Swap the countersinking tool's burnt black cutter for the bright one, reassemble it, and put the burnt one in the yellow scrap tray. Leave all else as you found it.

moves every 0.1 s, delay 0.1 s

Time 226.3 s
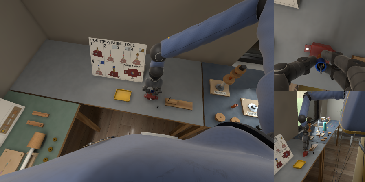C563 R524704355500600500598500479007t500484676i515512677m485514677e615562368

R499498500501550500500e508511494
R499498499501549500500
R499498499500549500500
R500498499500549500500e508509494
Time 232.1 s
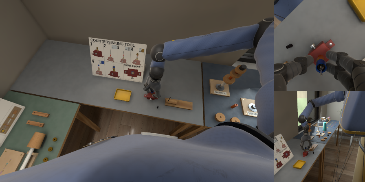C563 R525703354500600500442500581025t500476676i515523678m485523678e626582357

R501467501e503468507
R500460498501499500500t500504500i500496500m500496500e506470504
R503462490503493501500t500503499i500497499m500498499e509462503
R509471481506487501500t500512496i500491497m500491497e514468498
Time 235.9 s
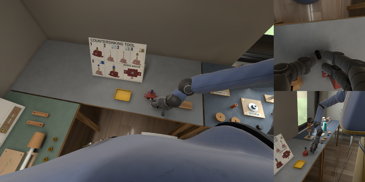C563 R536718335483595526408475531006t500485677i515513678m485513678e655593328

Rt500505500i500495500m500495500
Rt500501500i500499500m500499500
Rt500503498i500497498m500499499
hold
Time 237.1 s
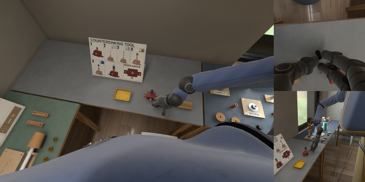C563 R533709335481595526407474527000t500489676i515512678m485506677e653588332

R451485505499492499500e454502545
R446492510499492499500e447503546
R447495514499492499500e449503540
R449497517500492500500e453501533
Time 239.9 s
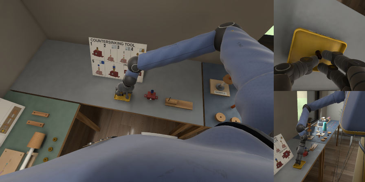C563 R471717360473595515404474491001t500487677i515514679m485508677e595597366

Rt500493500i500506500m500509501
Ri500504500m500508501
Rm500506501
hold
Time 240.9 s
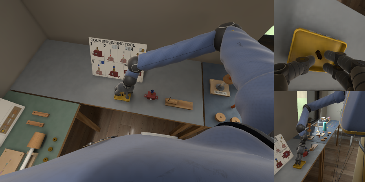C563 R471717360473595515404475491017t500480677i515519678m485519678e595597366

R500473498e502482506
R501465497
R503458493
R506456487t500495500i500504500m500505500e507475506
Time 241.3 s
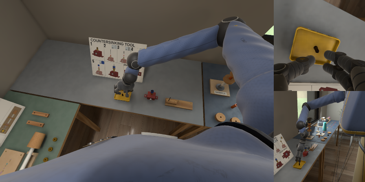C563 R472705359473595515404474490017t500479677i515519678m485519678e597589369

R510456481t500493500i500506500m500507500e508472506
R513460475e509475504
R514466475e509480502
R512471478e507482502
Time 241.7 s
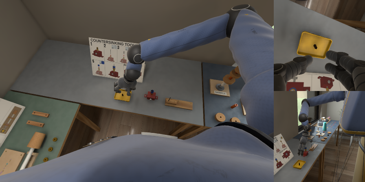C563 R477688351473595516404474490029t500473677i515525678m485525678e600578371

R508479483
R504486489
R501493494
hold
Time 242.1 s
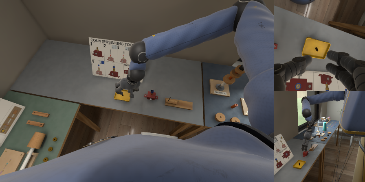C563 R480680345473595516404474490030t500473677i515525678m485526678e601574372

hold
hold
hold
hold
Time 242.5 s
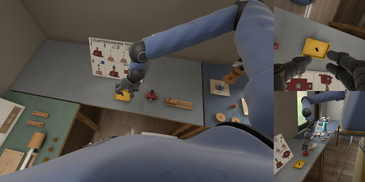C563 R480680345473595515404475490030t500473677i515525678m485526678e601574372

hold
hold
hold
hold
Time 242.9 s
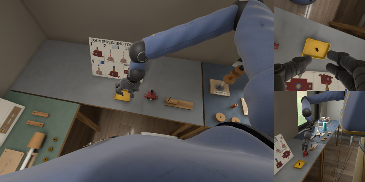C563 R480680345473595515404475490030t500473677i515525678m485526678e601574372

hold
hold
hold
hold
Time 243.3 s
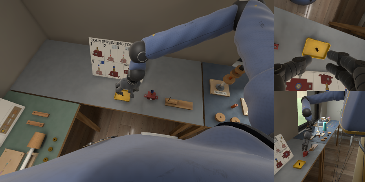C563 R480680345473595515404475490030t500473677i515525678m485526678e601574372

done
